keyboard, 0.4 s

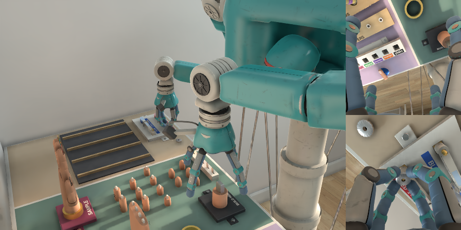R -44 630 1116, 1 100 -1, -57 2 82, 16, tips 0 -14 123, 14 0 124, 0 15 123, -15 0 123. L 66 455 584, 0 100 0, -72 0 69, 126, tips 0 73 123, 73 0 123, 0 -73 123, -73 0 123. Base. Camera 666, -2 47 88, 100 4 0

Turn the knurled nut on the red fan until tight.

R> z2 thumb 0 -5 2 index 8 0 3 middle 0 7 2 ring -8 0 3
